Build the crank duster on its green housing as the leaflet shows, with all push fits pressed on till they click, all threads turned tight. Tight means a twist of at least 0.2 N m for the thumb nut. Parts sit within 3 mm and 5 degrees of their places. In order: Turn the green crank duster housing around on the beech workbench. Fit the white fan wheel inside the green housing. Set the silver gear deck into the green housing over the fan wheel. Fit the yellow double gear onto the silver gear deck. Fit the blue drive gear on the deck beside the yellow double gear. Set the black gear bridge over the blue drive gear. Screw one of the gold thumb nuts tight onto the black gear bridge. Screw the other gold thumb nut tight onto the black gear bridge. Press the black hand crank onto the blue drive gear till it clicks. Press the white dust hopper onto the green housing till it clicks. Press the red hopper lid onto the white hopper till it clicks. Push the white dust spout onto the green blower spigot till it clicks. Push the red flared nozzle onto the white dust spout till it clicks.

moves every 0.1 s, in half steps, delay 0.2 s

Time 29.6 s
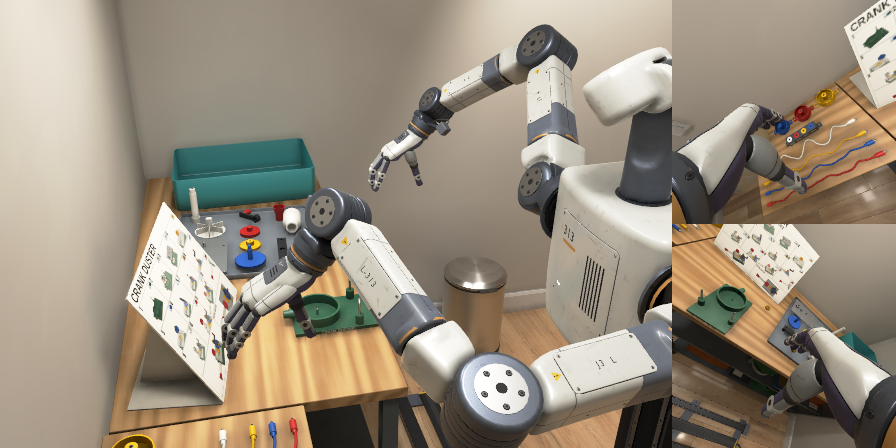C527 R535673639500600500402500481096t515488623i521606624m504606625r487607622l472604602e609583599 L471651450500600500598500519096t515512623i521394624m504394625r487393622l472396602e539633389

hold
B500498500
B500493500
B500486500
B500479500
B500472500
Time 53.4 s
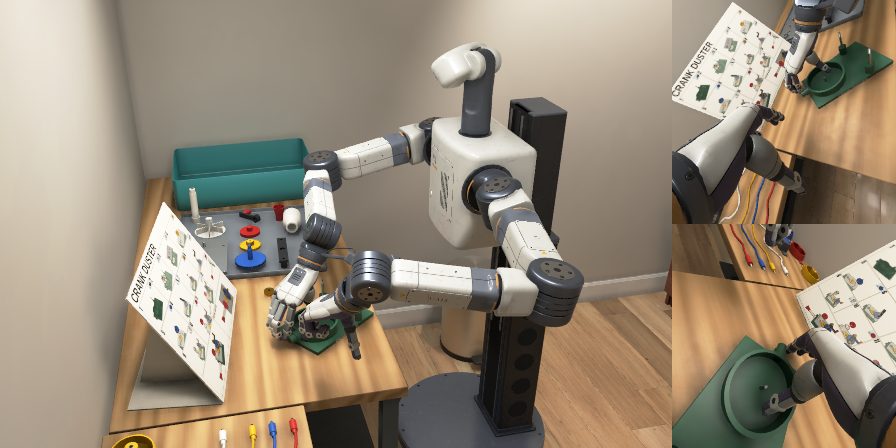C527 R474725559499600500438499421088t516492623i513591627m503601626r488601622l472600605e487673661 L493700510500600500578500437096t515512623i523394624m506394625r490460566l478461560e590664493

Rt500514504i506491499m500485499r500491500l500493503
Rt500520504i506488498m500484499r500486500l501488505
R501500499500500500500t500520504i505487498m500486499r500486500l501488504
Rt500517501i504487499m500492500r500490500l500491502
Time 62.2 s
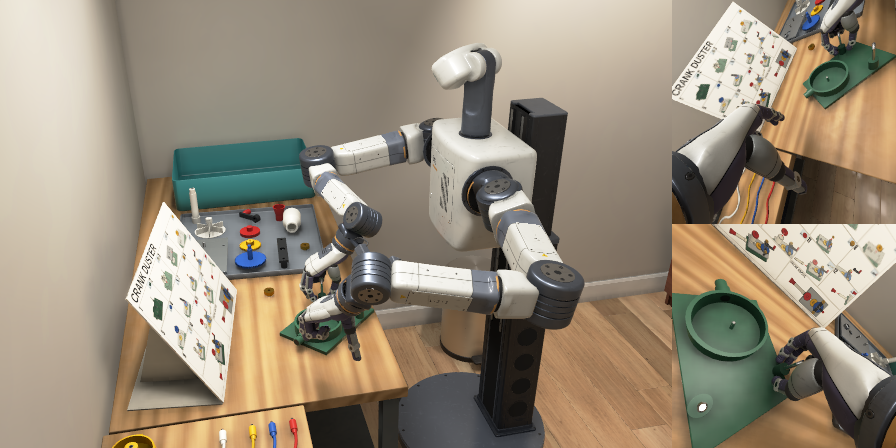C527 R486726590500600500401500486019t515529624i524563625m506565625r490540566l478539559e484673672 L493700509500600500578500437096t515512623i523394624m506394625r490460566l478461560e590664493

Rt500504500i500499500m500496500
Rt500499500m500496500
Rt500504499i499497499m500499499r500500499
Rt502520493i498489496m500492496r500500498l500500499
Rt504533485i497482493m499486492r500500497l500500497
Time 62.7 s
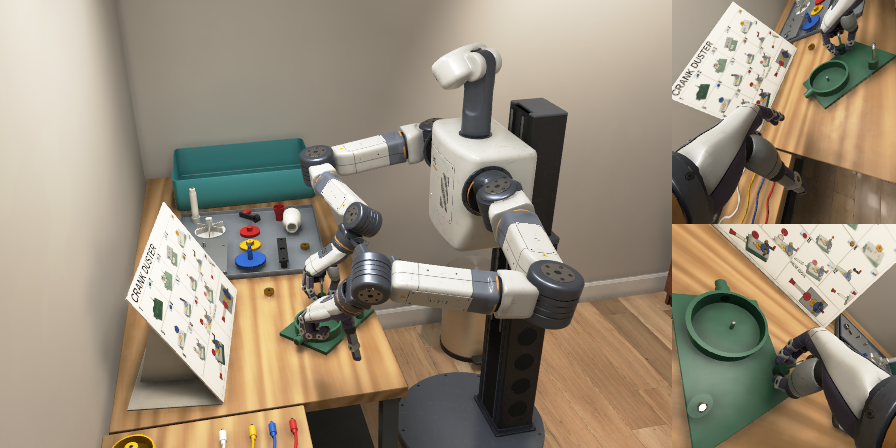C527 R486726590500600500401500486014t515531624i524560625m506561625r490540566l479539559e484673672 L493701509500600500578500437096t515512623i523394624m506394625r490460566l478461560e590664493

Rt504534484i497482493m499485493r500500497
Rt504534484m499485492r500500497l501500497
Ri497482492r500500497
Rt505534483i497481492m500485492r500500497l501501498
Rt505535482r500500497l500500498
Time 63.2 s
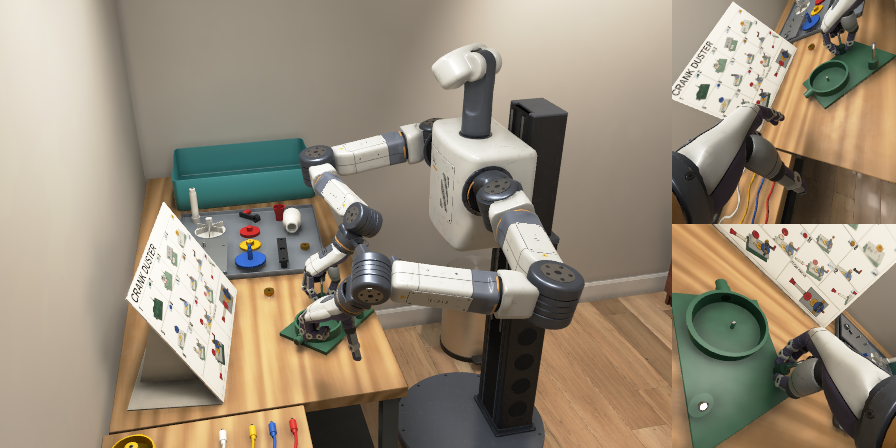C527 R486726590500600500401500486010t515534624i524559625m504559624r490540562l479539556e484673672 L493700509500600500578500437096t515512623i523394624m506394625r490460566l478461560e590664493

Rt505537481i494482492m501484492r500500497l500500498
Rl500500498
R494498500t505536481m502483491r500501498l500501498
R484500499500496500500i497480491
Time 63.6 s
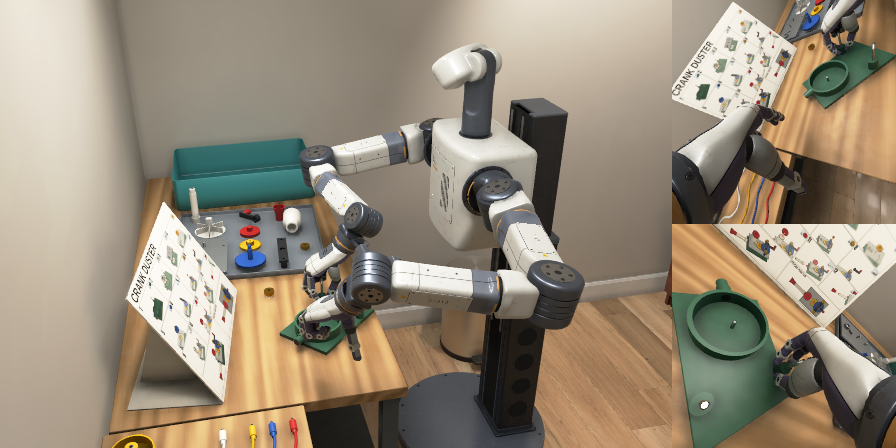C527 R486726590500600500401500486008t514535623i524558625m503559624r490540559l479540553e484673672 L493700509500600500578500437096t515512623i523394624m506394625r490460566l478461560e590664493

R473500497500494500500
R464498494500492500500t507539480i498483492m496483491r499501499l500501499e496488513
R456498489499490501500i496487494e496486513
R453500486499488501500
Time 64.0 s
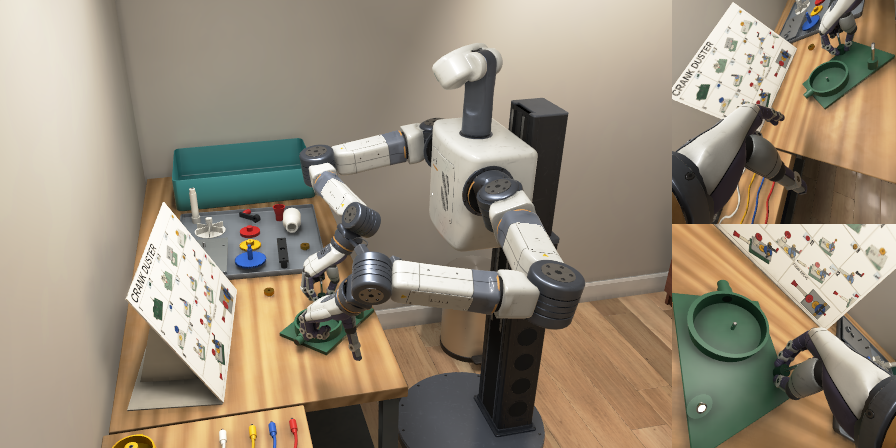C527 R484726589500600501402500482010t514531624i525554624m510559624r490540558l479541552e484673673 L493700510500600500578500437096t515512623i523394624m506394625r490460566l478461560e590664493

R454498487499488501500t509541479r500501499
R451498488499490501500
R451500488499490501500
R454498487499490501500
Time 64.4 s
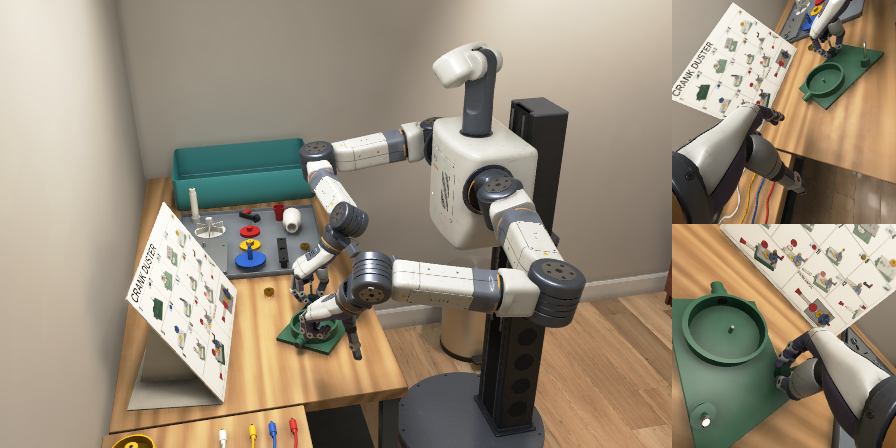C527 R477726587501600501404501473010t511531624i522554624m508559624r490541556l478541551e483671675 L493700510500600500578500437096t515512623i523394624m506394625r490460566l478461560e590664493

R454498487500490503500t512541479i498489494r500502499
R459500489500490503500
R463498490499492501500
R471498493
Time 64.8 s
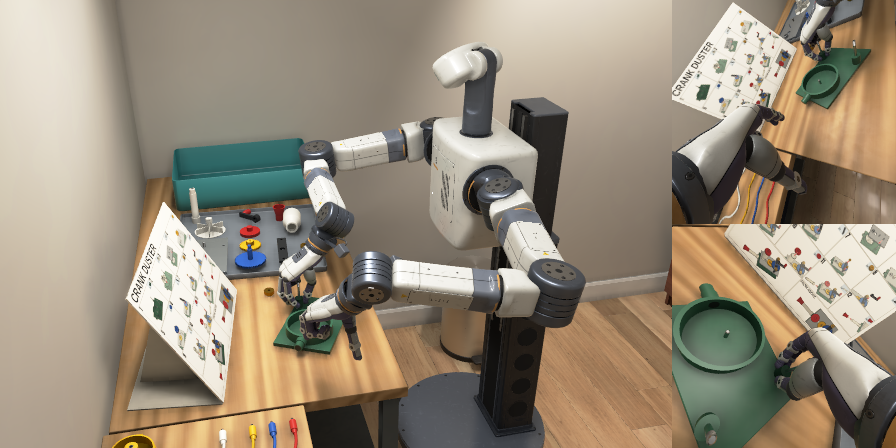C527 R470726585500600501406501466010t511531624i522553624m508559624r490543556l478541551e483671676 L493700510500600500578500437096t515512623i523394624m506394625r490460566l478461560e590664493

R480498495499500501500t513541479i499489495m497483491
R486498498
R489498500499500501500t514542478
Rm502485492
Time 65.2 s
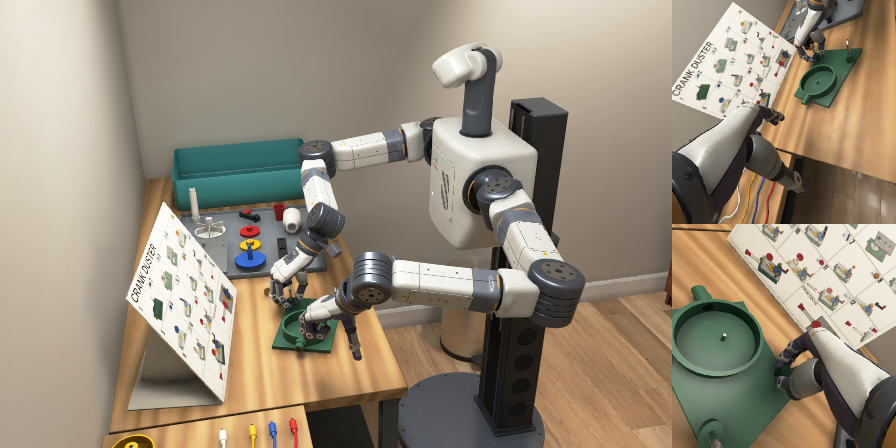C527 R467726584500600500407500463009t511532624i523553623m505559624r490543556l478541551e483671676 L493700509500600500578500437096t515512623i523394624m506394625r490460566l478461560e590664493

R493498499i496487494
hold
Rt511538480i495484493m501483491
hold
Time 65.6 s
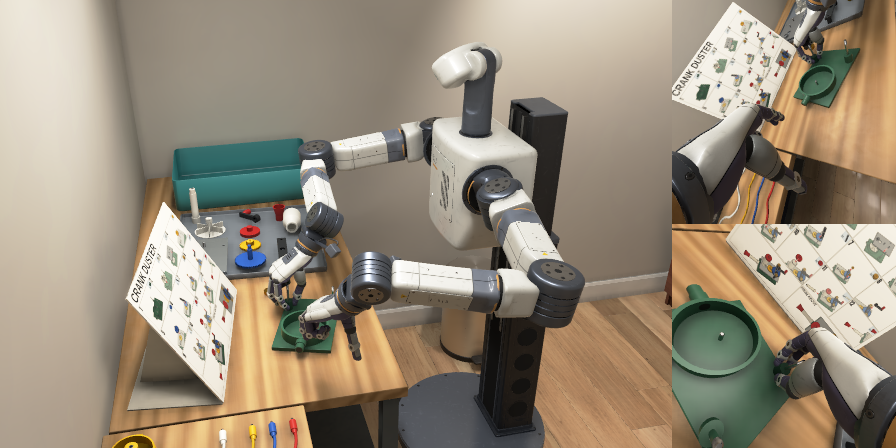C527 R466726584500600500407500462009t514534623i525557625m505560624r490543556l478541551e483671677 L493700509500600500578500437096t515512623i523394624m506394625r490460566l478461560e590664493

Rm499480489
R499500501
R497500509500504500500e499492501
R496500519500510500500t513537479i497483492m503484491
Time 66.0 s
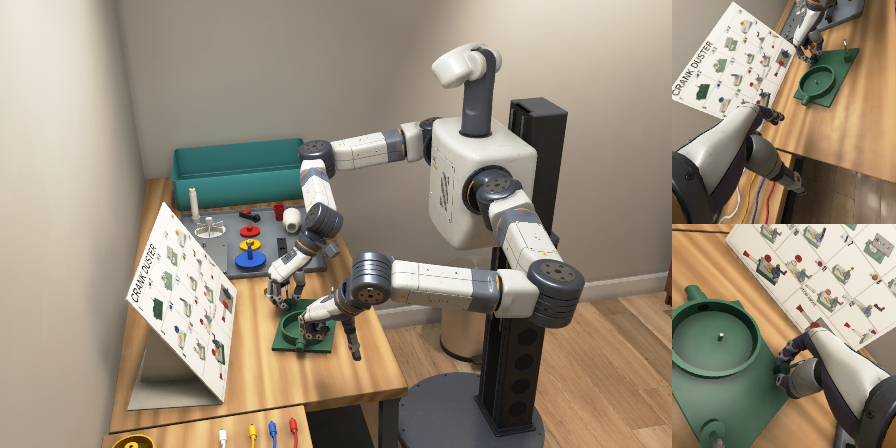C527 R466726584500600500407500462009t513534623i523557625m504561625r490543556l478541551e483671677 L493701509500600500578500437096t515512623i523394624m506394625r490460566l478461560e590664493

R494500527503512500500i496481491m505487493
R493500531503512500500t511535480i495479490
R490500531503512500500t509533482i495477490m503486493
R494498524500510500500t504533482i500468486m501496498
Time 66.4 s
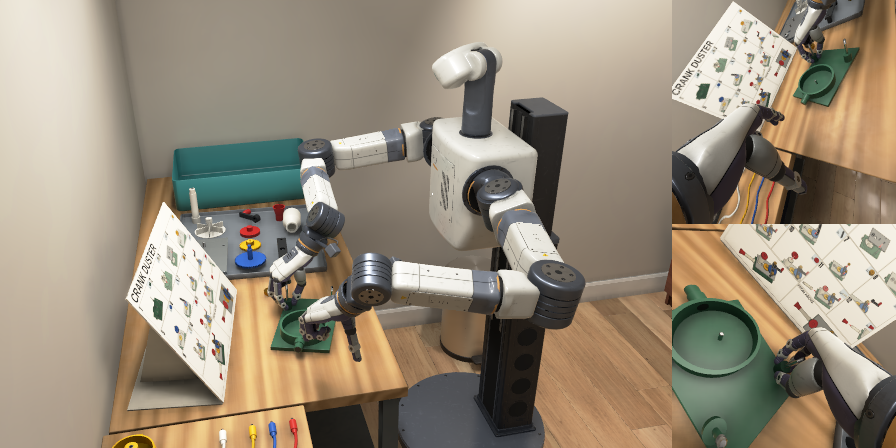C527 R466726586500600500406499467008t518537623i522564626m504556623r490543556l478541551e483671679 L493701509500600500578500437096t515512623i523394624m506394625r490460566l478461560e590664493

R495498514t497530484i501468487m500497499
R500498500499502499500t499526486i497477491m500497500
Rt499518491i497481493m500497500
Rt496489507i503497500m501508508r500497510l501498508
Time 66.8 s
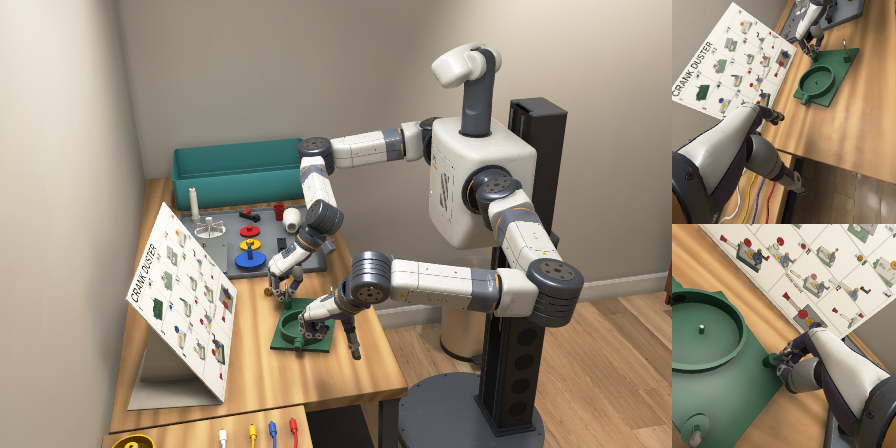C527 R464726591499600500404499472000t520551617i522556625m505544617r490543556l478541551e482671681 L493700510500600500578500437096t515512623i523394624m506394625r490460566l478461560e590664494

R500500503t497490507i503495500m501507508l501498509
R504500498t497492505i499494500r500498509
Rt499507497i498490496m500499499r500500502l500500501
Rt501524487i496481492m499490494r500500497l500500498
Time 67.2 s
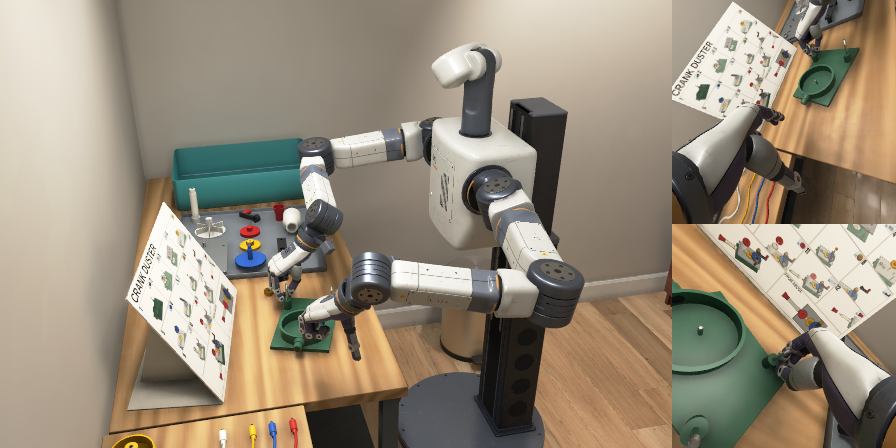C527 R464726591500600500404500473000t518546623i524557626m506547624r490540564l479539558e482671681 L493700510500600500578500437096t515512623i523394624m506394625r490460566l478461560e590664493

Rt503534478i494476488m498485490r500500497
R500500500500500500500t503531480r500500497l501500497
Rt504524484i492480490m499491494r500500497
Rl501501498
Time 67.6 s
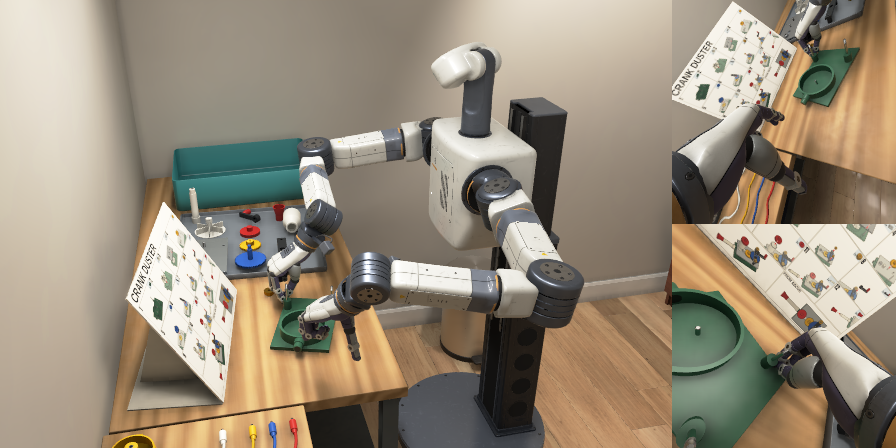C527 R464726591500600500404500473000t516556619i525551625m505540619r490540563l479539557e482671681 L493701510500600500578500437096t515512623i523394624m506394625r490460566l478461560e590664493

Rt505522485i495482491m499494495r500500497l500500498
Ri495483492m498494495r500500497l500500498
Rt506521485i496483492l500500498
R502488504t506514491i499488495m499500498r500500499l500500499
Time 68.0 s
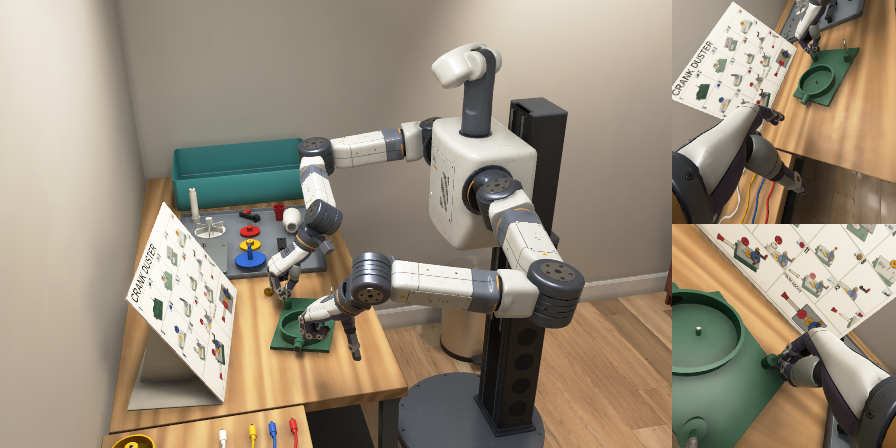C527 R464726591500600500404500473000t515556619i523551625m505540618r490540560l479540554e482671681 L493701509500600500578500437096t515512623i523394624m506394625r490460566l478461560e590664493

R498476511t504500500i502495499m499507502r500500502l500500503
R488464527t502474507i504514503m500524506r500500506l500499503
R480456542500498500500t499461508i502523504m500532506
R465460561500496500500t500463507i502521503m499526504r500500503l500500502
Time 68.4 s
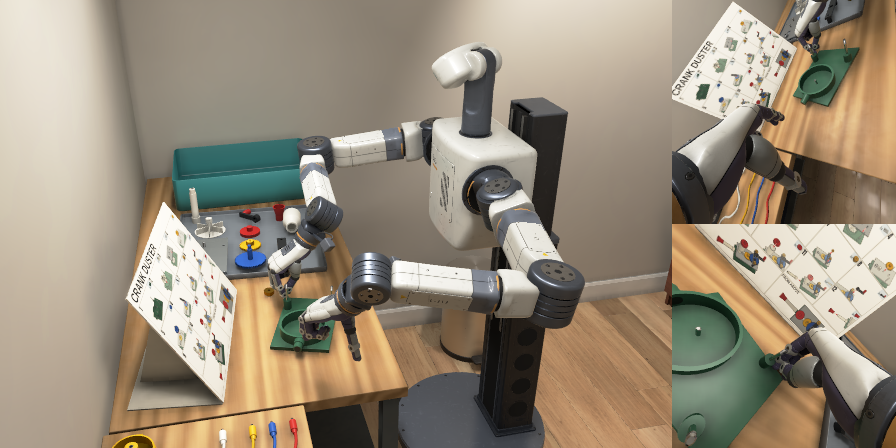C527 R464723593499600500404499473000t517555619i527551625m505542617r491540560l479540555e482668684 L493701509500600500578500437096t515512623i523394624m506394625r490460566l478461560e590664493

R449470578500496500500t499480501i501515501m500517501r500500502l500500502e502480583
R444478587500496500500i498505499m500507501r500500502e506480588
R441478590500494500500t499500499i497501498m501503502l500500502e512486590
R442478588e516488586
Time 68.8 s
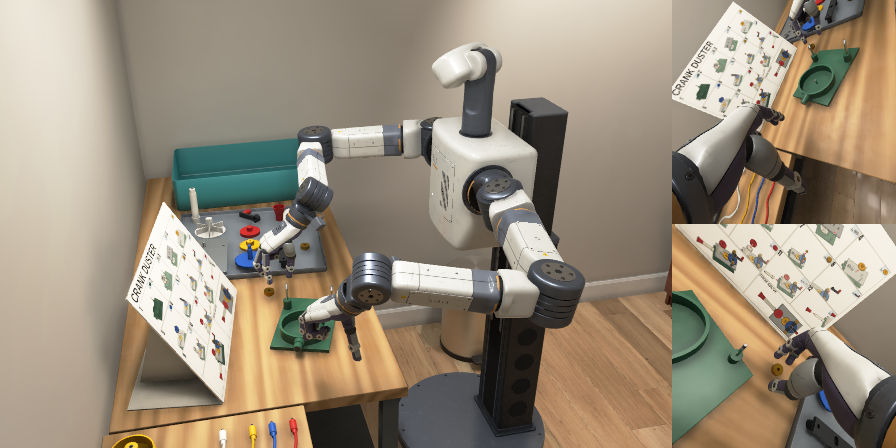C527 R455715607499600500404499471040t517519626i528574629m505573623r491540564l478539557e482664700 L493700509500600500578500437096t515512623i523394624m506394625r490460566l478461560e590663493

R442478588499496499500i498500499
R441484590500494500500i499500499m500499500l501500501
R439484588500494500500t500501499
R441484590500494500500
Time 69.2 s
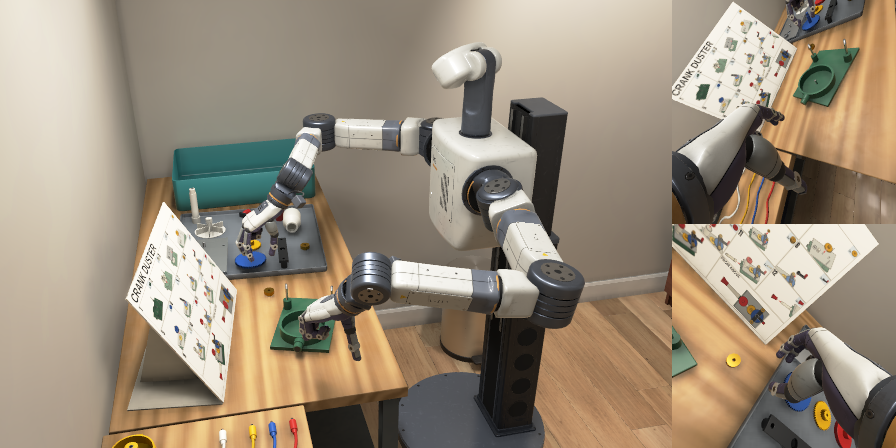C527 R443711626499600500406499467040t516519625i525574627m506575625r491540566l478539559e487662718 L493701509500600500578500437096t515512623i523394624m506394625r490460566l478461560e590664493

R442486588e525492556
R442488588500496500500t499501500i499499500m501499501e523490549
R441488590500494500500i499499499e523494546
R441490590500494500500e520500537
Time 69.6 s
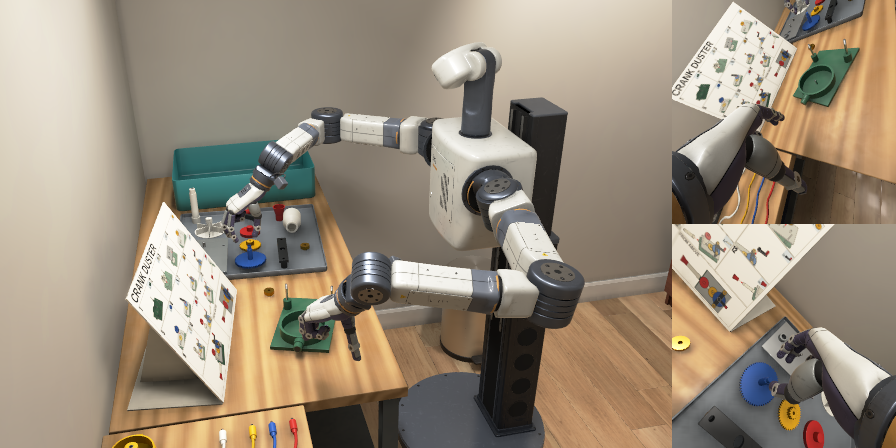C527 R431708645500600500407499463038t516520624i525573626m506574624r491540566l479539560e492661730 L493700509500600500578500437096t515512623i523394624m506394625r490460566l478461560e590664493

R441490590500496500500e518500530
R441492590500496500500e514500524
R442494588500494500500
R441496590500494500500
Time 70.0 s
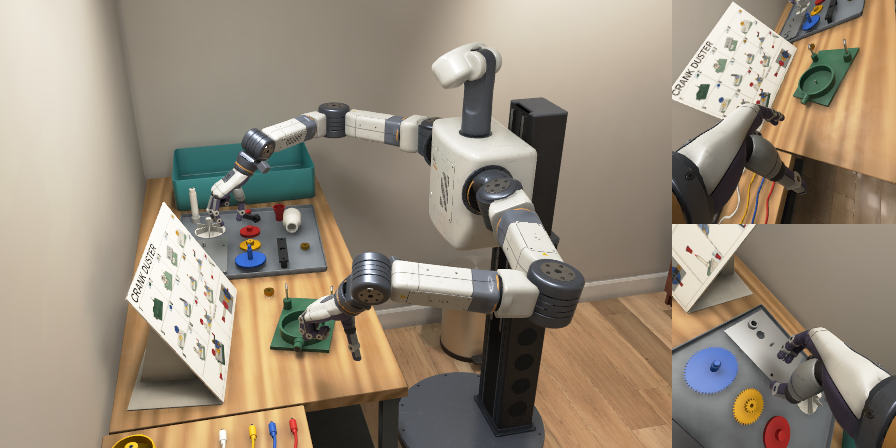C527 R418705665500600500408500460037t515521625i524572625m506573625r491540566l479539560e496661737 L493700509500600500578500437096t515512623i523394624m506394625r490460566l478461560e590664493

R441498590500494500500
R445506583
R452516572501496501500
R468522549
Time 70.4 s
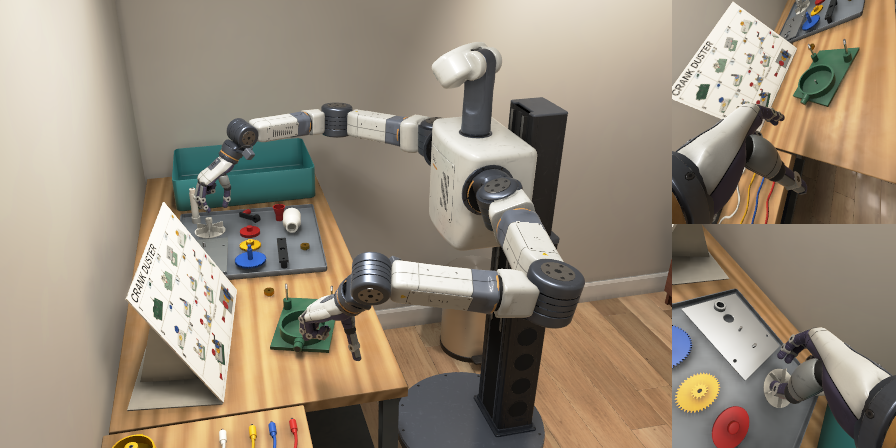C527 R406704684500600499410500456037t515521625i524572625m506573625r491540566l479539560e497663738 L493701509500600500578500437096t515512623i523394624m506394625r490460566l478461560e590664493

R484526523
R496522504
R499512501
R500504500
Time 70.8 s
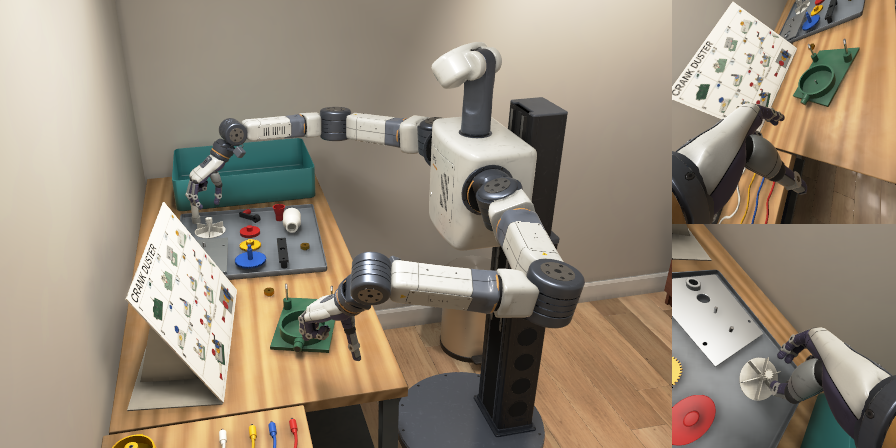C527 R400709693500600500411500455037t515521625i524572625m506573625r491540566l479539560e496665737 L493700509500600500578500437096t515512623i523394624m506394625r490460566l478461560e590664493

R500502500
hold
hold
hold
R500514500
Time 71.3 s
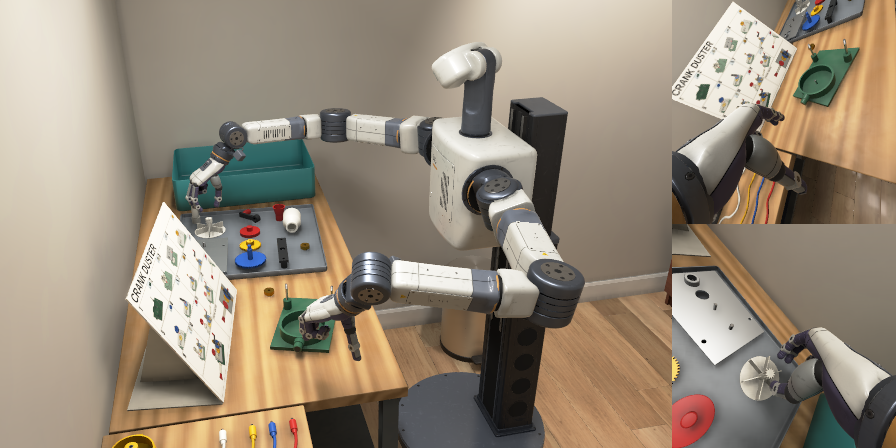C527 R400710693500600500411500455037t515521625i524572625m506573625r491540566l479539560e496666737 L493700509500600500578500437096t515512623i523394624m506394625r490460566l478461560e590664493

R499528499500498500500e503504500
R497538500
R497540500t500506500i500496500m500495500
R500538500
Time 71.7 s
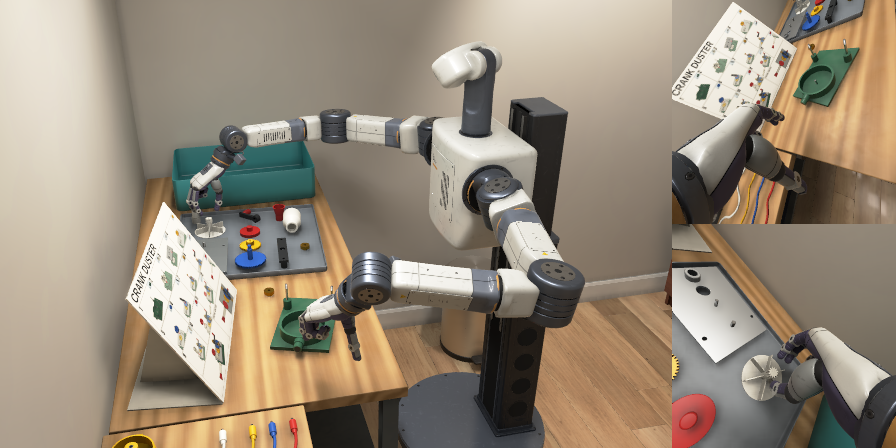C527 R399715693500600500411500454037t515521625i524572625m506573625r491540566l479539560e496667736 L493700509500600500578500437096t515512623i523394624m506394625r490460566l478461560e590663493

R500532500i500496501m500495500
R500518500t500501500m500499500
Rt500505499i500498500m500497499
Rt500501500m500499500
